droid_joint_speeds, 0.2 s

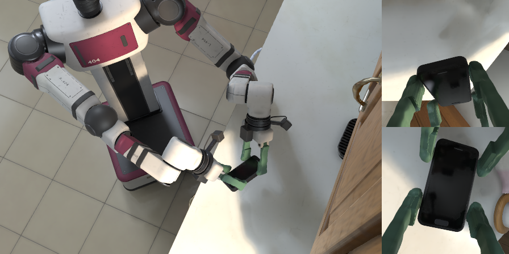R joints 85 -11 23 -147 66 -84, 583 203 99, 31 56 -77, 84 22 50, 63. L joints 39 35 109 50 -103 -50, 565 274 97, 54 -29 -79, 84 22 49, 63. Torso joints 723. Camera 921 53 1355, -38 7 -92, 35 93 -8

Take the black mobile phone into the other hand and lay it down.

[0.02, -0.01, -0.04, -0.01, -0.02, 0.01, 0.20, 0.00, 0.00, 0.00, 0.00, 0.00, 0.00, 0.46, 0.000]
